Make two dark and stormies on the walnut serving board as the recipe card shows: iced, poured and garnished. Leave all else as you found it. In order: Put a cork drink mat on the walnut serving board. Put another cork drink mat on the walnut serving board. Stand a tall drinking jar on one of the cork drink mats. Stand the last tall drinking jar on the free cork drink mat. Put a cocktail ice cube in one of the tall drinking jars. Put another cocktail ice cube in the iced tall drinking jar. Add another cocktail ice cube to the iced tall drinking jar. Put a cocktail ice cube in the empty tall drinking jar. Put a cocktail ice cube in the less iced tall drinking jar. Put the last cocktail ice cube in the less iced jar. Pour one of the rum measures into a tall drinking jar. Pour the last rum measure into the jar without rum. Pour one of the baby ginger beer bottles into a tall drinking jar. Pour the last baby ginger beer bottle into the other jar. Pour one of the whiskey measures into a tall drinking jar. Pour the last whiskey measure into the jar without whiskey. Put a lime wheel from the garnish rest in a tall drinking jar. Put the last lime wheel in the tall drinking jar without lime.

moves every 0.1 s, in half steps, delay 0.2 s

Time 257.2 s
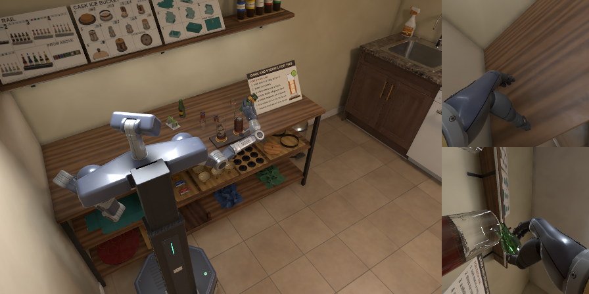C541 R534771660513491599447415500038t515519625i525571625m507572626r490543556l478542551e486801563 L298813525503600502545501411096t515512623i521394624m504394625r487393622l472396602e350822494

R506500501493500513500
R508502502489500522500
R510504502484500527500
R510506502481500531500
R508506502483500531500
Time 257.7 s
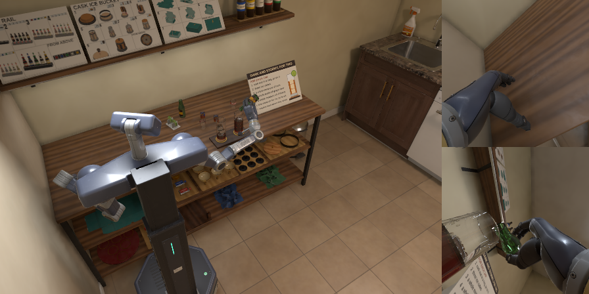C541 R536772661514500599458410506038t515519625i525571625m507572626r490543556l478542551e485802562 L298813525503600502545501411096t515512623i521394624m504394625r487393622l472396602e350822494

R506504501485500530500e495514485
R506502501486502528500t504536489i497482495m499483494
R510490502489502524500
R511476505491504523500
R515468507492504527500
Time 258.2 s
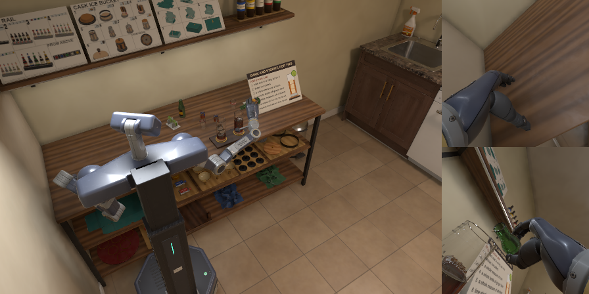C541 R538774663512519598484403521038t515519625i524571625m506572626r490543556l478542551e483806559 L298813525503600502545501411096t515512623i521394624m504394625r487393622l472396602e350822494

R514470509489502532500
R512476511487502532500
R510480508485502532500
R507484508485500530500
R503486507486500528500
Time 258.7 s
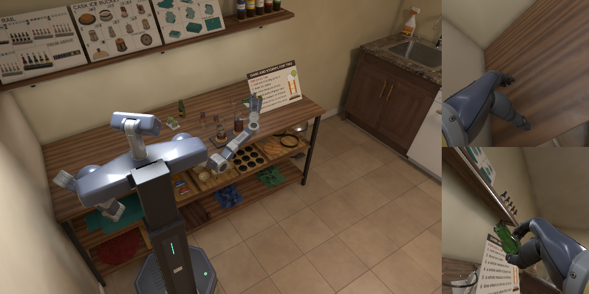C541 R542769666507532595511406531038t515519625i524571625m506572626r490543556l478542551e486804559 L298813525503600502545501411096t515512623i521394624m504394625r487393622l472396602e350822494

R503492507486502526500e525484489
R501492506487502524500e524484491
R499492506485500523500
R496494507485500523500
R496494507484502525500
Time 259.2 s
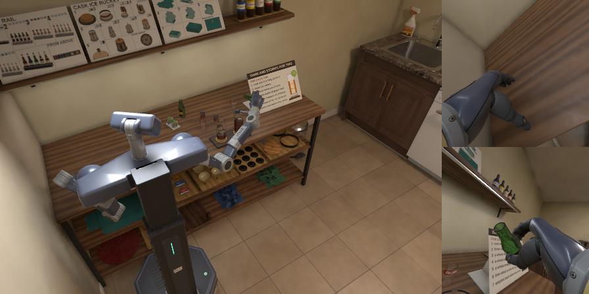C541 R543767669498545589534416543038t515519625i524571625m506572626r490543556l478542551e493800557 L298813525503600502545501411096t515512623i521394624m504394625r487393622l472396602e350822494

R492496508482504525500
R490496510480504526500
R487496512479506528500
R485498513479510528500
R481500514479512528500
